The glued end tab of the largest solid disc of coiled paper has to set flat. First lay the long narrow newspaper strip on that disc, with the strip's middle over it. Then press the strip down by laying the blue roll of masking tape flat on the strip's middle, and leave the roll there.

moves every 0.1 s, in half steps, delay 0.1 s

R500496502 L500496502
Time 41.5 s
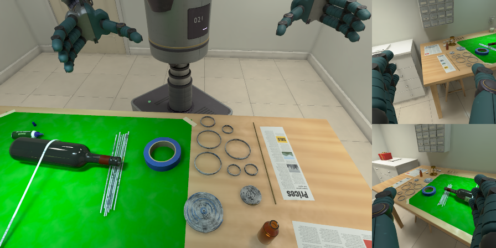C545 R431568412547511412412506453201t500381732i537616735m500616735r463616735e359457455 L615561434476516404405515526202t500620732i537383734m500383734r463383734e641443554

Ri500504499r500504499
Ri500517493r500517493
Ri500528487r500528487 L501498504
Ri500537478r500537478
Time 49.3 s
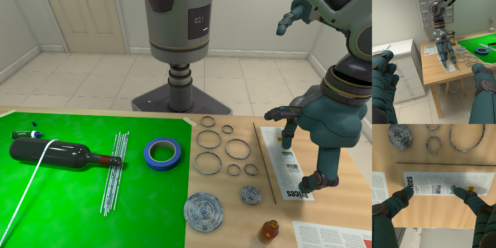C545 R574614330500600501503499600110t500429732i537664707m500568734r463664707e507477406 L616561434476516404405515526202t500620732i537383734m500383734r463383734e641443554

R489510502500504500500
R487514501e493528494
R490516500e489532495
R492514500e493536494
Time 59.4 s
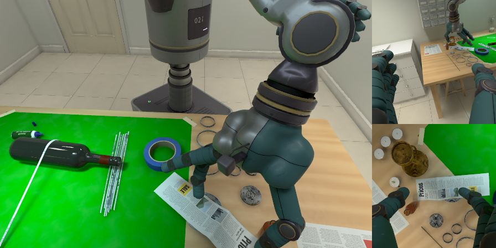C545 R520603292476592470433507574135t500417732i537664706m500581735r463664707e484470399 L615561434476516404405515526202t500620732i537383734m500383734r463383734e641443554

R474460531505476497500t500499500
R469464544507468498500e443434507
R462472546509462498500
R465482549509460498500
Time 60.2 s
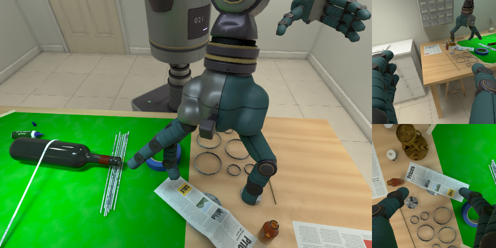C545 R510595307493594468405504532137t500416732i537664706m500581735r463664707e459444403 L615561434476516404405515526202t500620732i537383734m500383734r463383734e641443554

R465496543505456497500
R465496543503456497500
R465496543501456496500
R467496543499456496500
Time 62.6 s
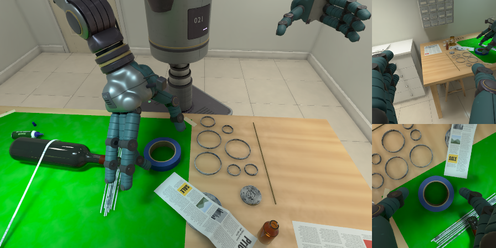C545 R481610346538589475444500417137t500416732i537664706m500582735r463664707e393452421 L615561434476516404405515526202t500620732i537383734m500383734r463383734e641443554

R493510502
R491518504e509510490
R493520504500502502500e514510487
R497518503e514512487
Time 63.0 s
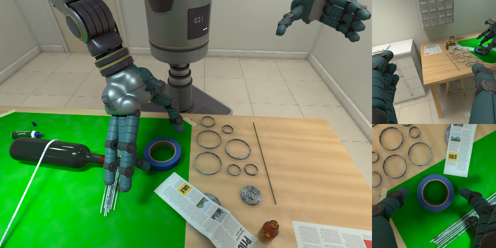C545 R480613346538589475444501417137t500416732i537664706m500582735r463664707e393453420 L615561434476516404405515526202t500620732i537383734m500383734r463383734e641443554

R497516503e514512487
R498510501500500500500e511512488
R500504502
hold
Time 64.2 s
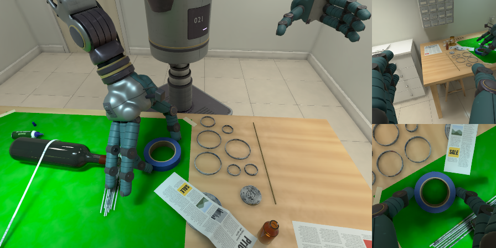C545 R480617346537589475444500417108t500432732i537664706m500569735r463664707e395455419 L615561434476516404405515526202t500620732i537383734m500383734r463383734e641443554

Rt500505499m500487499
Rt500509498m500487499
Rt500513498
Rt500515498
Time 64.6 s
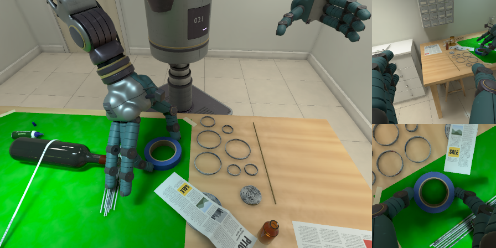C545 R480618346537589475444501417104t500433731i537664706m500565735r463664707e394455419 L615561434476516404405515526202t500620732i537383734m500383734r463383734e641443554

Rt500516499m500487499
Rt500517500
hold
R501494502
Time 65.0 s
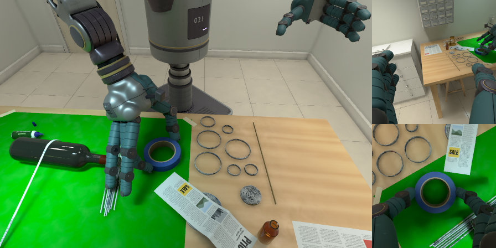C545 R480617346537589475444500417103t500437732i537664706m500569735r463664707e395455418 L615561434476516404405515526202t500620732i537383734m500383734r463383734e641443554

R502480500
R502462499
R509446488500502500500
R520440476500506500500
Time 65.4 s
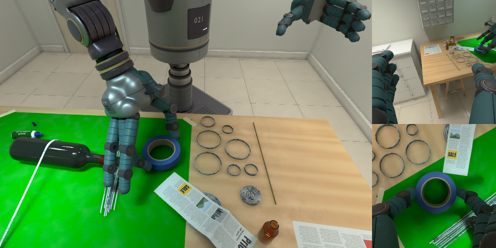C545 R480613345537589475443500418103t500438732i537664706m500570735r463664707e394453420 L615561434476516404405515526202t500620732i537383734m500383734r463383734e641443554

R533444457501510502500
R543454441501516502500
R550472430502520500500
R554484423498524501500
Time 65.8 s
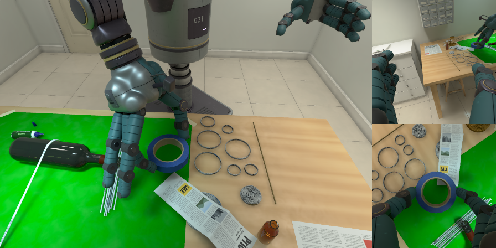C545 R487603335534590473436501423103t500438732i537664706m500570735r463664707e400448418 L615562434476516404405515526202t500620732i537383734m500383734r463383734e641443554

R557492419498526501500e604494451
R559494418496528501500e606500454
R552500420496526501500e599512458
R549504425495522503500e591518463
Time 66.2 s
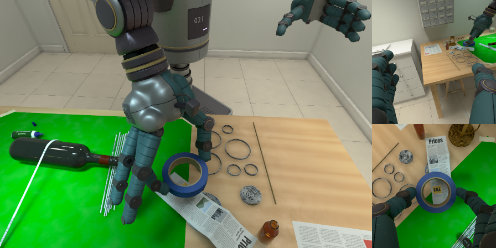C545 R499603317529590467422502437103t500438732i537664706m500570735r463664707e416449409 L615562434476516404405515526202t500620732i537383734m500383734r463383734e641443554

R542508436495516503500
R535512451494512501500
R520512468494508501500
R511506482
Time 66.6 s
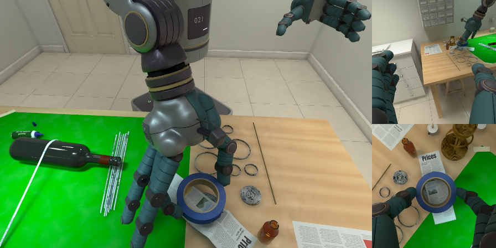C545 R508606305525590464416502446103t500438732i537664706m500570735r463664707e429456403 L615562434477516404405515526202t500620732i537383734m500383734r463383734e641443554

R504498491496502501500
hold
hold
hold
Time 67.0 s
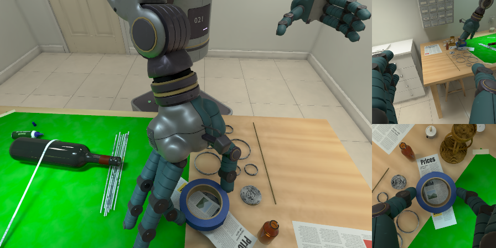C545 R508607303524590462415500447103t500438732i537664706m500570735r463664707e433457402 L615561434476516404405515526202t500620732i537383734m500383734r463383734e641443554

R501504504498500500500
R503514505
R503522505498500500500
R501522504
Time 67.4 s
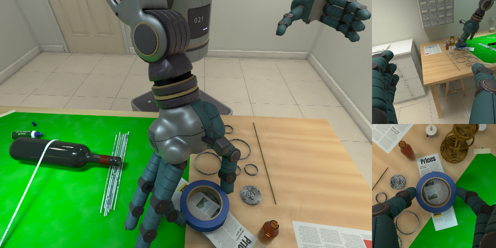C545 R509609303524589462415500447103t500438732i537664706m500570735r463664707e434458401 L615561434476516404405515526202t500620732i537383734m500383734r463383734e641443554

R499520504
R499518504
R500514502
R500510502
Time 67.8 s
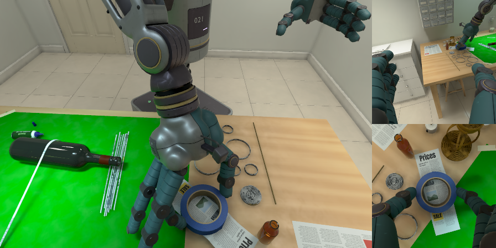C545 R509615303524589462415500447103t500438732i537664706m500570735r463664707e435461400 L615561434476516404405515526202t500620732i537383734m500383734r463383734e641443554

R500504502
R499504504
hold
hold
Rt500481499m500513499
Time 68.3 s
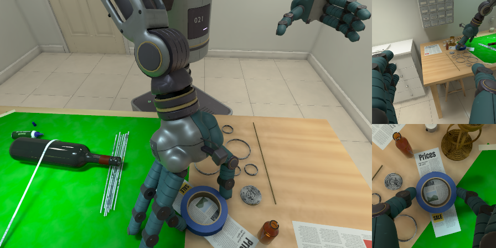C545 R509615303524589461415500447103t500438732i537664706m500570735r463664707e436462400 L615561434476516404405515526202t500620732i537383734m500383734r463383734e641443554

hold
Rt500481499m500513499
Rt500482498m500511499
Rt500490500m500507500
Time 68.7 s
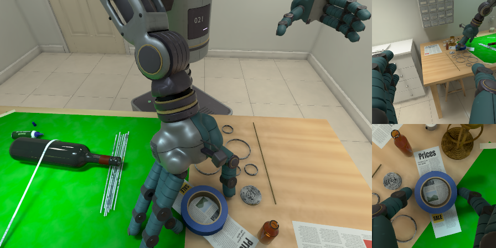C545 R509617303524589461415500447130t500423732i537664706m500581734r463664707e436463400 L615562434476516404405515526202t500620732i537383734m500383734r463383734e641443554

Rt500494501
Rt500499501m500502501
Rt500501501
Rt500501500
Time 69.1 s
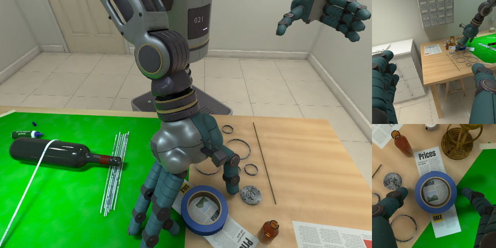C545 R509617303524589461415500447146t500414732i537664706m500588735r463664707e436462400 L615561434476516404405515526202t500620732i537383734m500383734r463383734e641443554

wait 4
R501476502
R501454502
R501432504
R500426508
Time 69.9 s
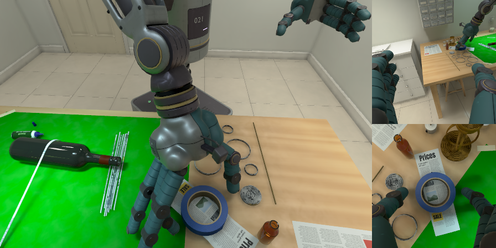C545 R509612303524589461415500447145t500414732i537664706m500588735r463664707e435459400 L615561434476516404405515526202t500620732i537383734m500383734r463383734e641443554

R496422517
R492422531
R490422549
R487424563502500500500
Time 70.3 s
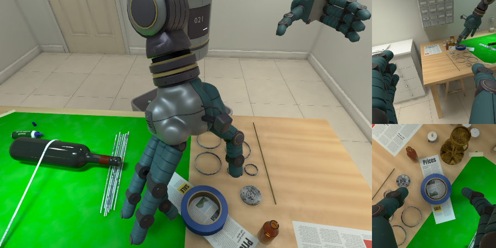C545 R508597306524589461415499447145t500414732i537664706m500588735r463664707e432447405 L615562434476516404405515526202t500620732i537383734m500383734r463383734e641443554

R484426572
R484428574
R485436570
R487446561
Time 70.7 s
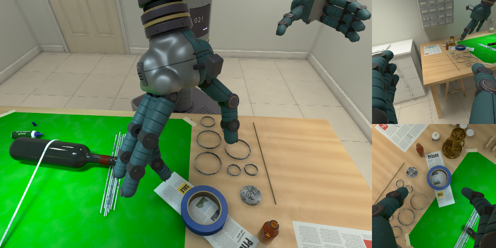C545 R505582320524588460415499448145t500414732i537664706m500588735r463664707e429428415 L615561434476516404405515526202t500620732i537383734m500383734r463383734e641443554

R489462545
R493476529
R496490516
hold
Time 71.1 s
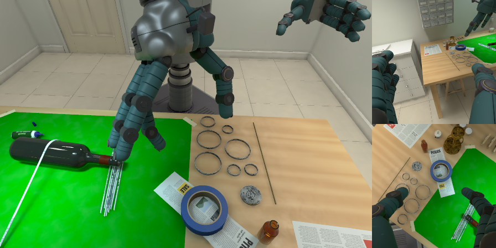C545 R503573329524589460415499448145t500414732i537664706m500588735r463664707e428418423 L615561434476516404405515526202t500620732i537383734m500383734r463383734e641443554

R500498502
hold
hold
hold
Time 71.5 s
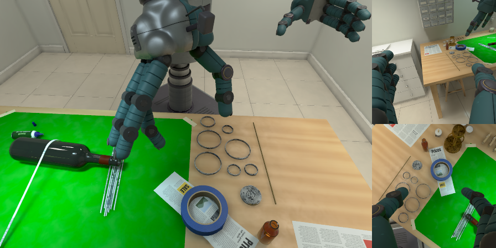C545 R503573329524589461415500448145t500414732i537664706m500588735r463664707e427418423 L615561434476516404405515526202t500620732i537383734m500383734r463383734e641443554

hold
hold
hold
hold
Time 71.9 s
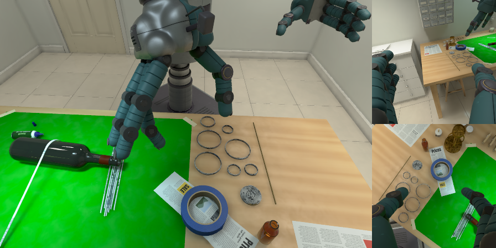C545 R503573330524589461415500447145t500414732i537664706m500588735r463664707e427418422 L615561434476516404405515526202t500620732i537383734m500383734r463383734e641443554

hold
hold
hold
hold
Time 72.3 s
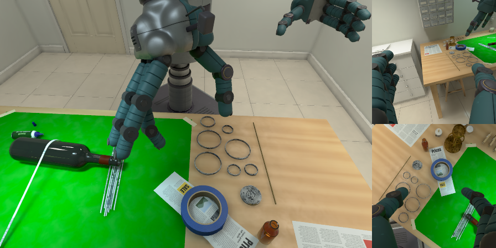C545 R503573330524589461415500447145t500414732i537664706m500588735r463664707e427418422 L615561434476516404405515526202t500620732i537383734m500383734r463383734e641443554

done
